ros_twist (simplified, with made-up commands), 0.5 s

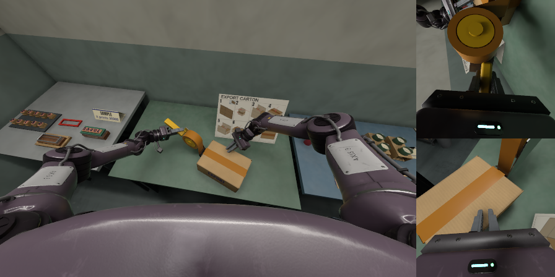R 512 -111 120, -23 61 -76, 93 36 0, 11. L 600 174 178, 45 -86 -25, 21 38 -90, 22. Base. Camera 124 3 845, 54 1 -84, 2 -100 0

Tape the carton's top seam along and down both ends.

right_twist: {linear: {x: 0.000, y: 0.000, z: 0.000}, angular: {x: 0.00, y: 0.00, z: 0.00}}
right_gripper: {position: 0.011}
left_twist: {linear: {x: -0.030, y: -0.055, z: 0.060}, angular: {x: 0.41, y: -0.23, z: 0.00}}
left_gripper: {position: 0.000}
cmd_vel: {linear: {x: 0.000, y: 0.000}, angular: {z: 0.000}}
